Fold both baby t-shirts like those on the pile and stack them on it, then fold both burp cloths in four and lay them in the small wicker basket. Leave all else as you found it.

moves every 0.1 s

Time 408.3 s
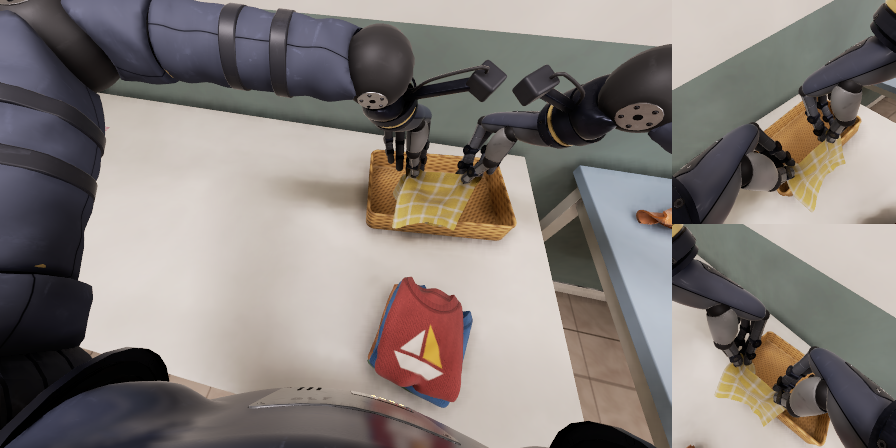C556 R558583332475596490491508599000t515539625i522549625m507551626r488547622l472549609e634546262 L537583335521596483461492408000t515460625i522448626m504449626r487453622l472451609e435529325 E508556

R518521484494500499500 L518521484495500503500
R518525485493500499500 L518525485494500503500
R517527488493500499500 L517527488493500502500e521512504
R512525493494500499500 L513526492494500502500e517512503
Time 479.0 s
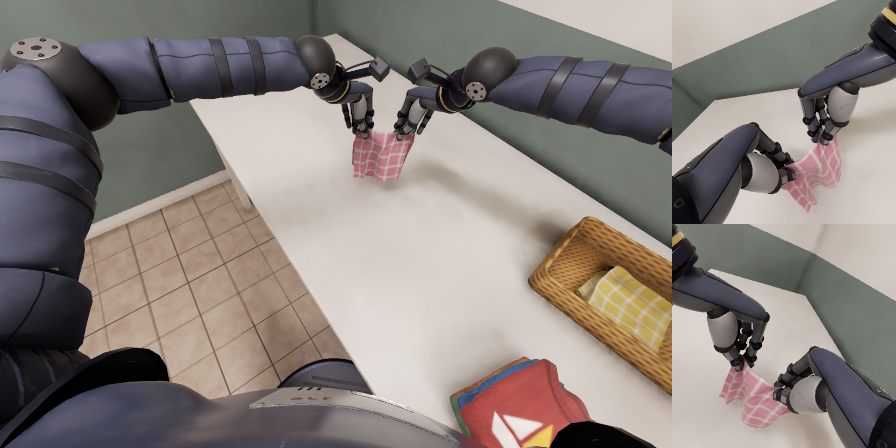C556 R539597378472596500488496599000t517542625i522555627m505550627r487547622l472549609e609539295 L519597381527596492461503408000t516463625i522449626m504449626r488457620l473451609e425542325 E508556

hold
R500498497 L499498497
R501496494 L500496494
R501495491 L500494491
R501494489 L500494489
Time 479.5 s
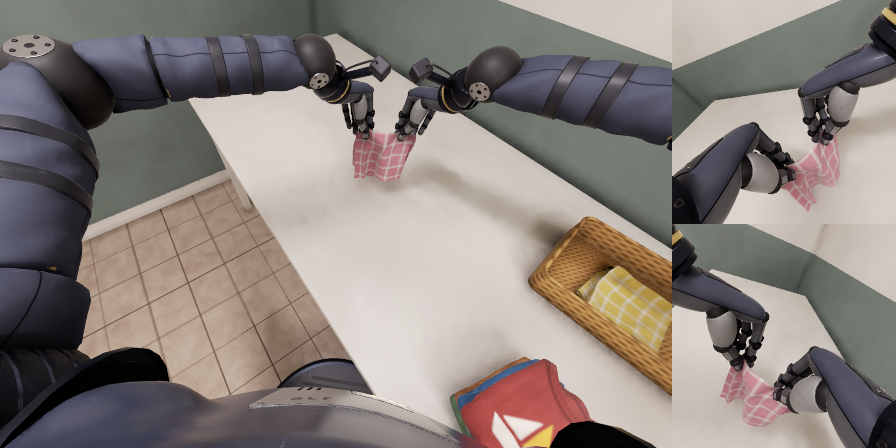C556 R539596376472596500488496599000t517542625i522555627m505550627r487547622l472549609e610538293 L519596379527596492461503408000t516463625i522449626m504449626r488457620l473451609e424541325 E508556

R501492487499500500500 L500493487499500500500
R501491486 L500491486
R501491484 L500490485e495491497
R501490483499500499500 L500490484499500501500e496489497
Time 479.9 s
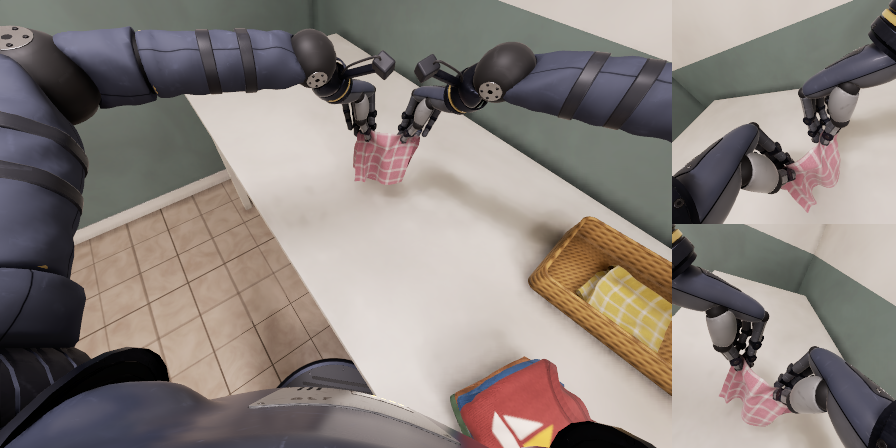C556 R539592370472596499488497599000t517542625i522555627m505550627r487547622l472549609e614536290 L519592372527596492461503408000t516463625i522449626m504449626r488457620l473451609e422538324 E508556

R501490483 L500490483e497489497
R502490483499499500500 L500490483e496492497
R502490483 L500490483
R501490483499500500500 L500490484499500501500
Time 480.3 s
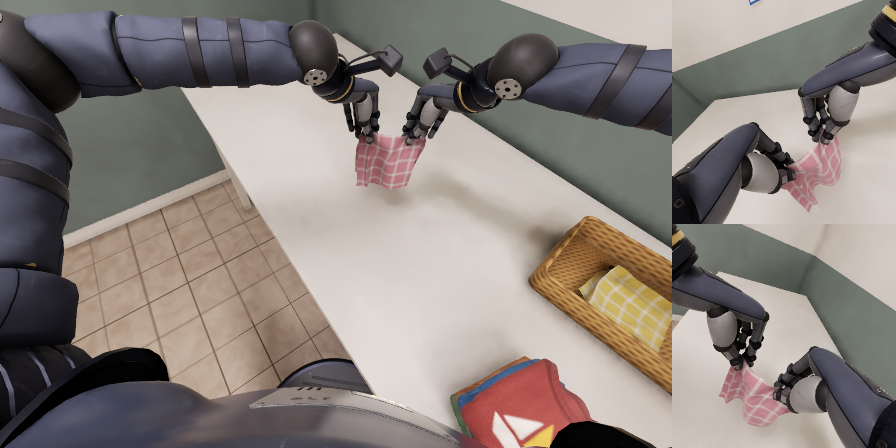C556 R539587362472596498487498599000t517542625i522555627m505550627r487547622l472549609e617533286 L520587365526596491461502408000t516463625i522449626m504449626r488457620l473451609e420534322 E508556

R502491484 L500490485
R502492485499500499500 L499491486499500500500
R502492487 L499492487
R501493489 L499494489
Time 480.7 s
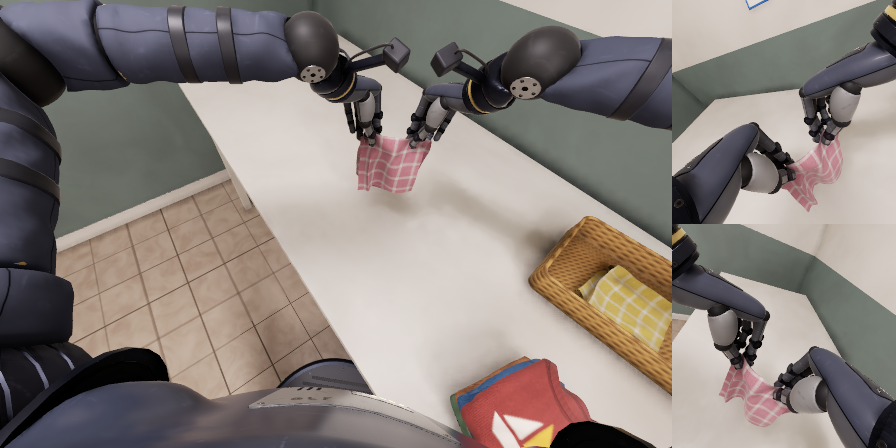C556 R540583356473596498488499599000t517542625i522555627m505550627r487547622l472549609e620531282 L520583358526596490461501408000t516463625i522449626m504449626r488457620l473451609e419532321 E508556

R501495491499500500500e502493495 L499495492
R502496493e502496496 L500496494
Re502499497 L499497497
L499499499
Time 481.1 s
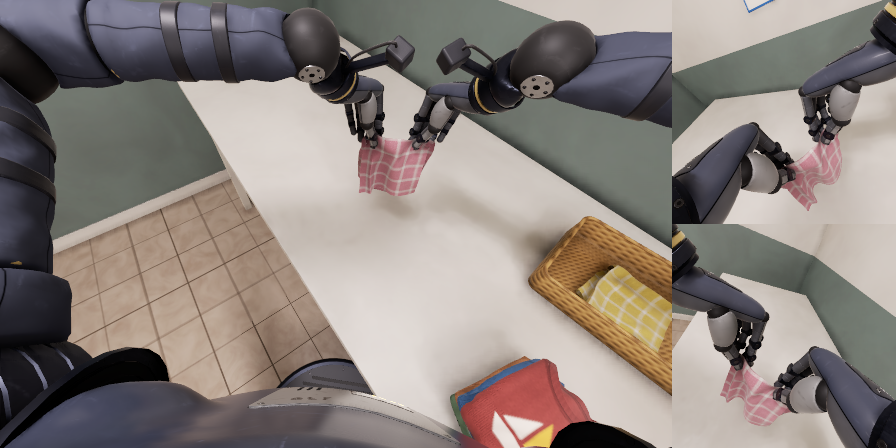C556 R540582353472596497488499599000t517542625i522555627m505550627r487547622l472549609e621530280 L520582355526596490461501408000t516463625i522449626m504449626r488457620l473451609e418530321 E508556

hold
hold
hold
hold
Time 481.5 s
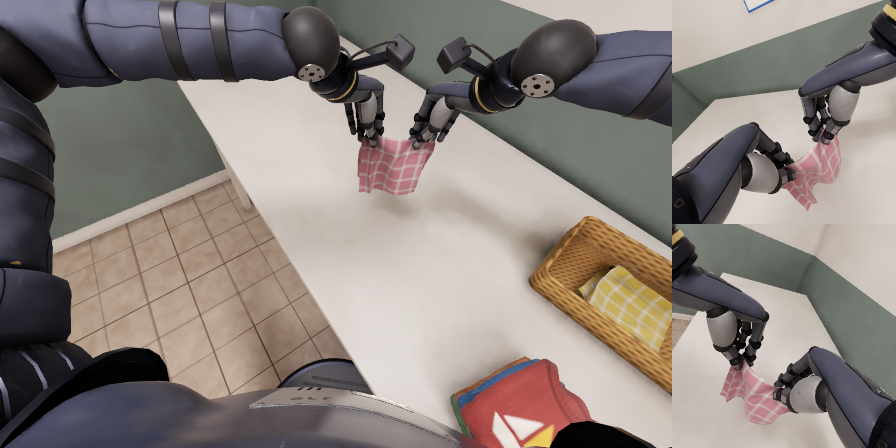C556 R540581353472596497488500599000t517542625i522555627m505550627r487547622l472549609e621530280 L520582355526596490461501408000t516463625i522449626m504449626r488457620l473451609e418530321 E508556

hold
hold
B500500497
B500500489
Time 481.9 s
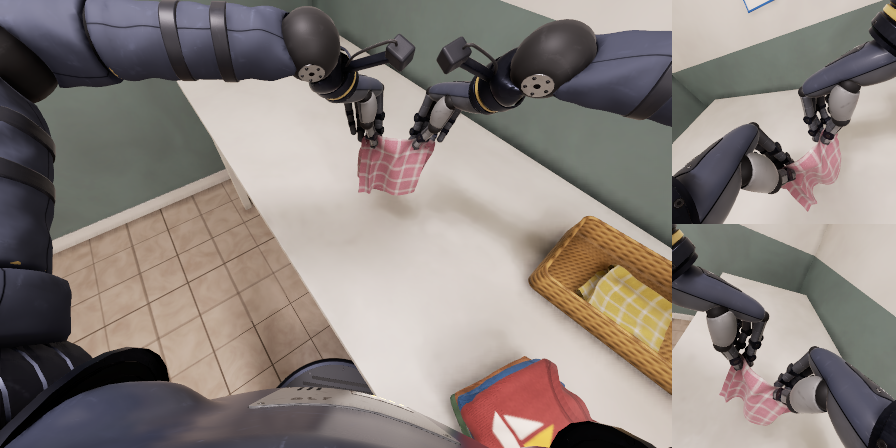C556 R540581353472596497488500599000t517542625i522555627m505550627r487547622l472549609e621530280 L520582355526596490461501408000t516463625i522449626m504449626r488457620l473451609e418530321 E508556

B500500476
B500500463
R503501499 L502500500 B500500453
R503501499 B500500445
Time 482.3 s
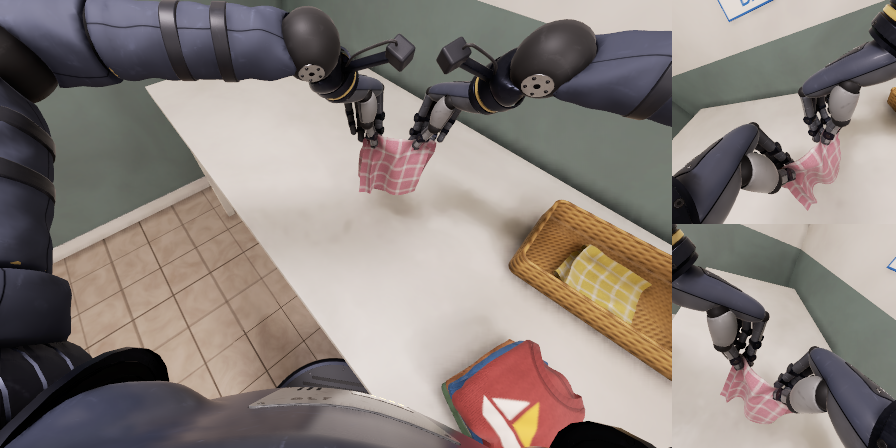C556 R540582352473596497488500599000t517542625i522555627m505550627r487547622l472549609e621530280 L520582355526596490461501408000t516463625i522449626m504449626r488457620l473451609e419530321 E508556

R503500500 B500500437
R502500500 B500500431
B500500427
B500500425
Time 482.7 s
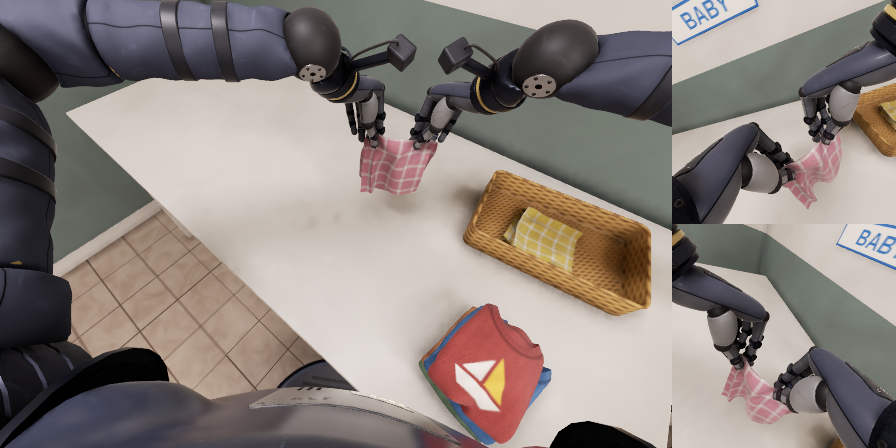C556 R540582352472596497488500599000t517542625i522555627m505550627r487547622l472549609e621530280 L520582355526596490461501408000t516463625i522449626m504449626r488457620l473451609e419530321 E508556

B500500424
B500500426
B500500430
B500500436
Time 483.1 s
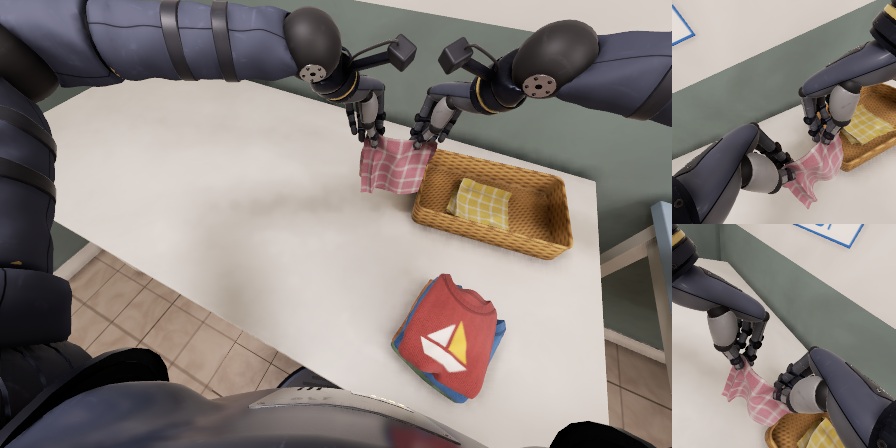C556 R540582352472596497488500599000t518542625i522556627m505550627r487547622l472549609e621530280 L520582355526596490461500408000t516463625i522449626m504449626r488457620l473451609e418530321 E508556

B500500443
B500500452
B500500462
B500500472
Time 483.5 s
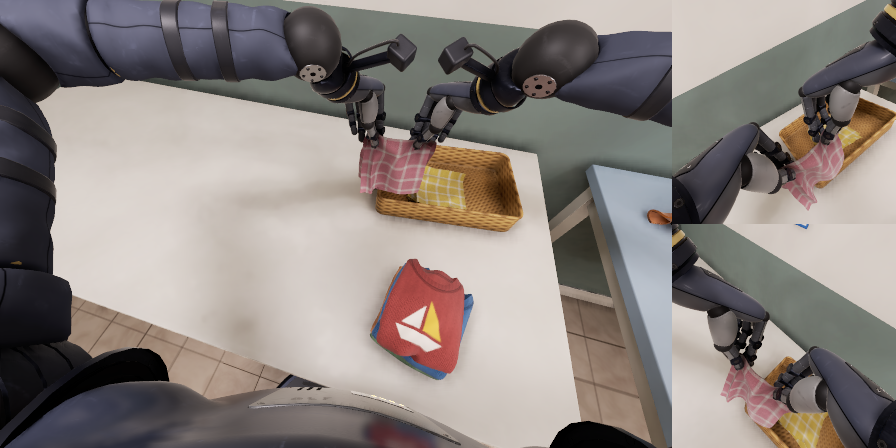C556 R540582352472596497488500599000t518542625i522556627m505550627r487547622l472549609e621530280 L520582355526596490461501408000t516463625i522449626m504449626r488457620l473451609e418530321 E508556

R499500501 L497500501 B500500484
L496500501
R499501501
hold
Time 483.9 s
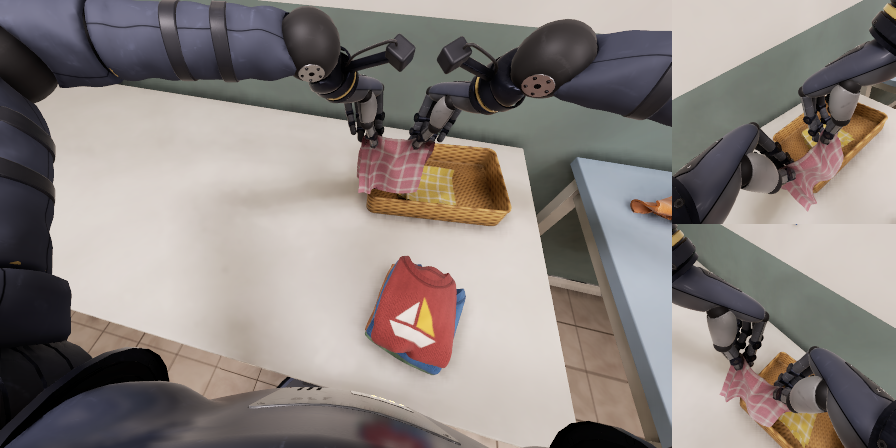C556 R540581353472596497488500599000t518543625i522556627m505550627r487547622l472549609e621530280 L520582355526596490461501408000t516463625i522449626m504449626r488457620l473451609e418530321 E508556

L499500501
hold
hold
hold
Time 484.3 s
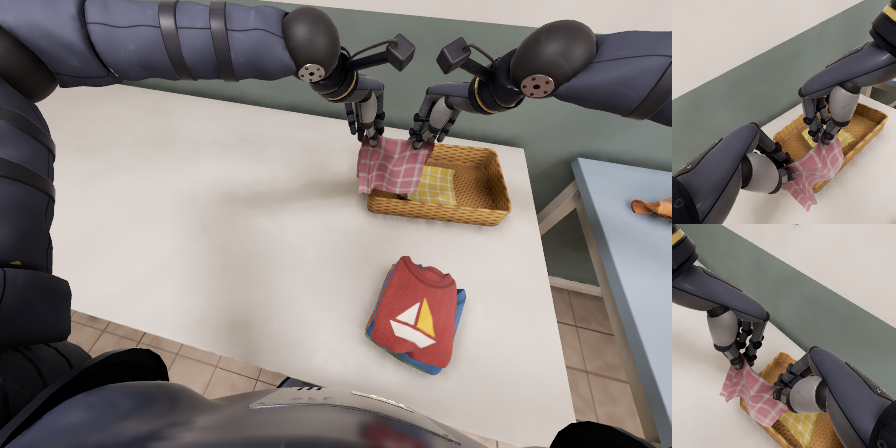C556 R540582353472596497488500599000t518543625i522556627m505550627r487547622l472549609e620530280 L520582355526596490461501408000t516463625i522449626m504449626r488457620l473451609e418530321 E508556

R499500500 L499500500
R500500500
hold
hold
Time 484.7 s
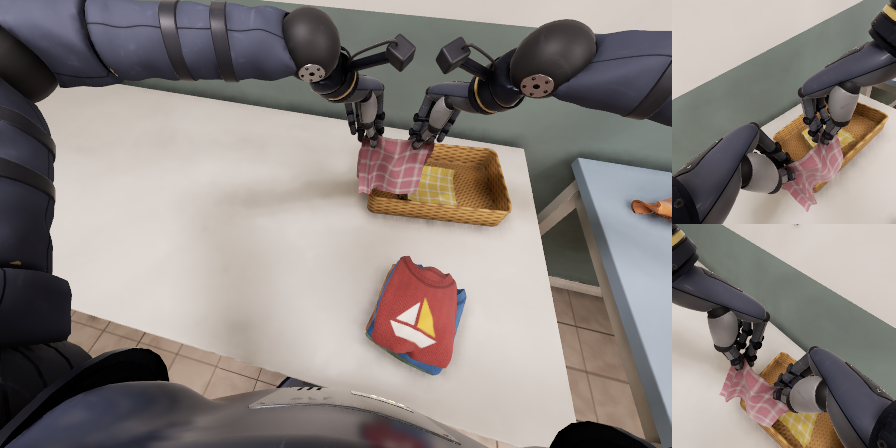C556 R540581352472596497488500599000t518543625i522556627m505550627r487547622l472549609e621530280 L520582355526596490461501408000t516463625i522449626m504449626r488457620l473451609e418530321 E508556

hold
hold
hold
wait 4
R504500498 L503500498
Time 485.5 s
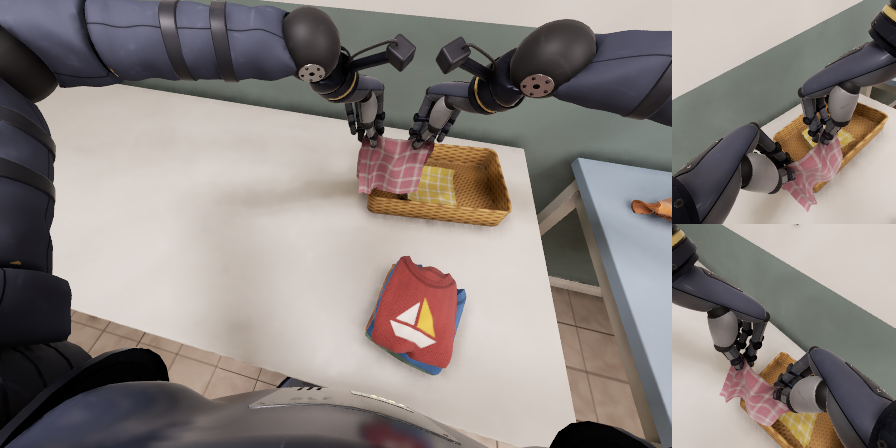C556 R540581352472596497488500599000t518543625i522556627m505550627r487547622l472549609e621530280 L520581355526596490461501408000t516463625i522449626m504449626r488457620l473451609e418530321 E508556

R508501496500501500500 L508500496500501500500
R512501494 L511501495
R513502493499501500500 L512502495499501500500
R514503492498501500500 L513502494499502501500
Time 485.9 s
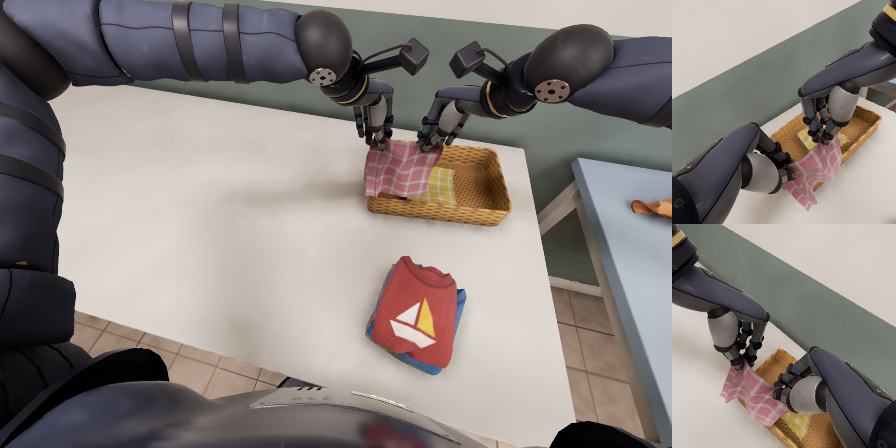C556 R544582350472596497489500599000t518543625i522556627m505550627r487547622l472549609e623531277 L524582353526596489460500408000t516463625i522449626m504449626r488457620l473451609e422530322 E508556

R515503492498501499500 L514503493499502501500
R516504491498501499500 L515504493498501501500
R517505491498502500500 L515505492498501501500
R518506491498502500500 L516506491498502501500e515498503
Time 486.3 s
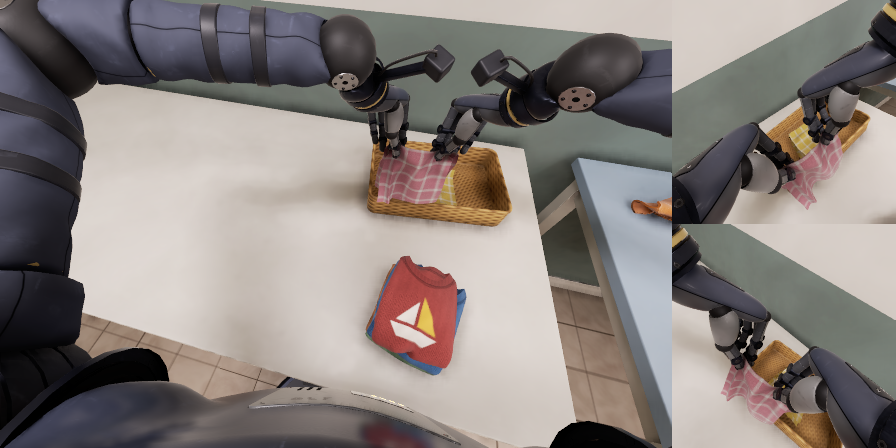C556 R551584346472596495492503600000t518543625i522556627m505550627r487547622l472549609e628533271 L531584350524596486458497409000t516463625i522449626m504449626r488457620l473451609e428531324 E508556

R518507490497501499500 L516507491497501501500
R517508490496500499500 L516508491497501502500
R517509490496500500500 L516509492497501502500
R518511490496501500500 L516511492496500502500
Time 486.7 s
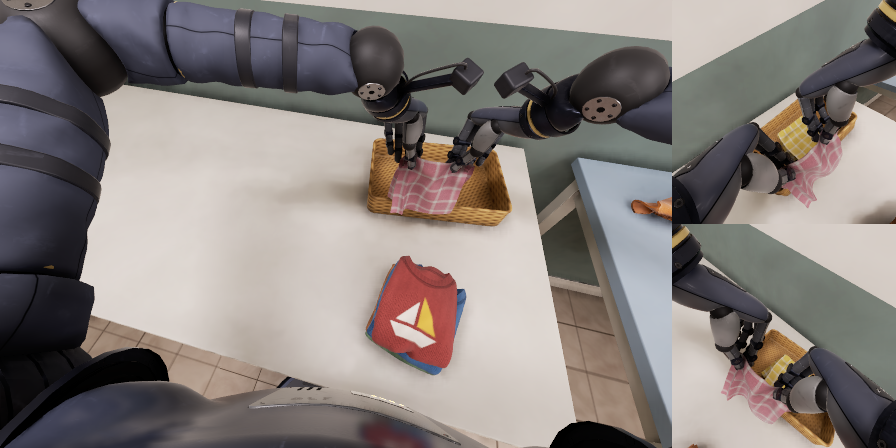C556 R558587342473596491492508599000t518543625i522556627m505550627r487547622l472549609e631535265 L538587345522596481456492410000t516463625i522449626m504449626r488457620l473451609e436531326 E508556

R518513490495500499500 L515513490496500502500
R516516490494500499500e504504492 L515515490495500502500
R515518492493500499500e503502494 L513518492494500503500
R511517496494500499500 L509518496495500503500
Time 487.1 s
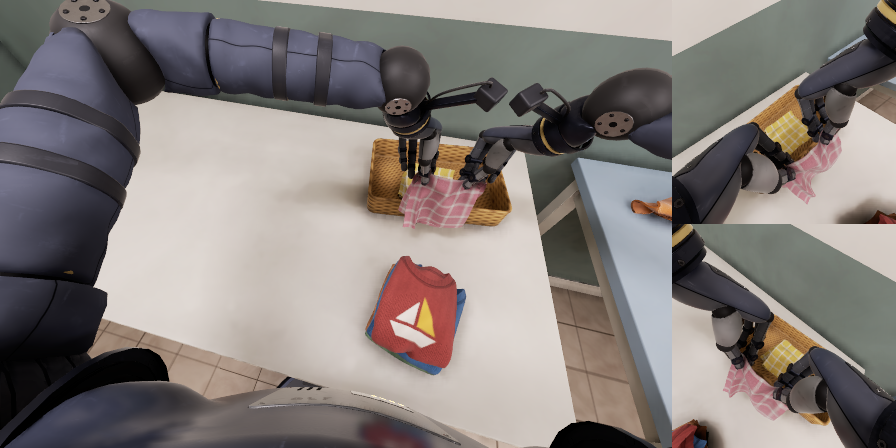C556 R565593337473595483493516598000t518543625i522556627m505550627r487547622l472549609e633537261 L545593341518595474457484411000t516463625i522449626m504449626r488457620l473451609e445534327 E508556

R508516501495500499500 L506516501496500502500
R505515509496500499500 L503515510497500502500
R505515517497500499500 L503514518497500502500
R505514523497500500500 L503514524497500501500
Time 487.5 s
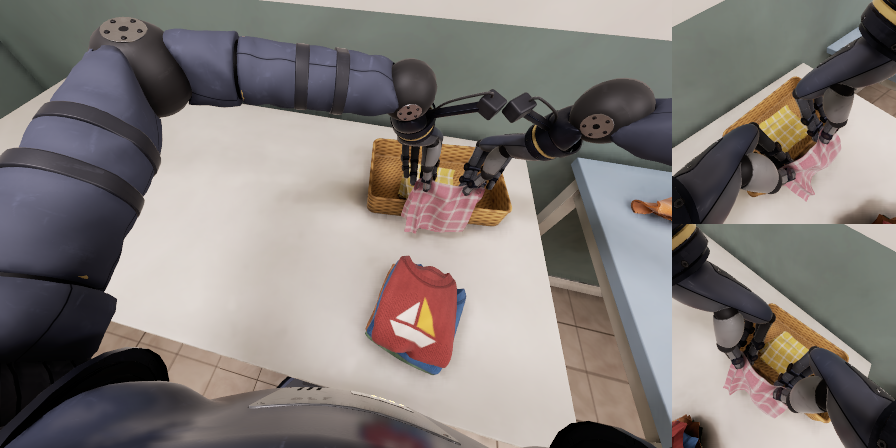C556 R567600341474594477493522597000t518543625i522556627m505550627r487547622l472549609e632539265 L548600344515594469457478412000t516463625i522449626m504449626r488457620l473451609e449539328 E508556

R505513526 L503513526e509510501
R505512525499500499500 L503512525
R505511522 L503511522500500500500
R505510520 L502511520
